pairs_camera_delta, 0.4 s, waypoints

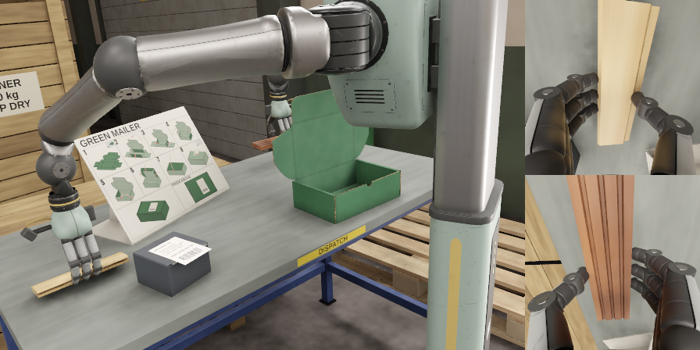R 62 -134 1759, 3 92 38, 60 29 -75, 51, tips 0 -39 144, 23 30 146, 0 30 146, -23 29 146. L -397 205 1051, 10 95 30, -63 -18 76, 42, tips 0 34 145, 23 -26 147, 0 -26 146, -23 -26 146. Base. Camera 541, -8 -94 -33

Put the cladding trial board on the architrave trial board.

R: position x=+0 y=+0 z=+0 rotation rx=+0.1 ry=+0.0 rz=+0.1 grip=-15 thumb thumb_x=+0 thumb_y=+18 thumb_z=-3 index index_x=+0 index_y=-9 index_z=-2 middle middle_x=+0 middle_y=-9 middle_z=-2 ring ring_x=+0 ring_y=-9 ring_z=-2 | L: position x=+0 y=-8 z=-2 rotation rx=+0.5 ry=-0.1 rz=+0.1 grip=-14 thumb thumb_x=+0 thumb_y=-16 thumb_z=-4 index index_x=+0 index_y=+8 index_z=-2 middle middle_x=+0 middle_y=+8 middle_z=-2 ring ring_x=+0 ring_y=+8 ring_z=-2 | base forward=+0 left=+0 turn_left=+0.0
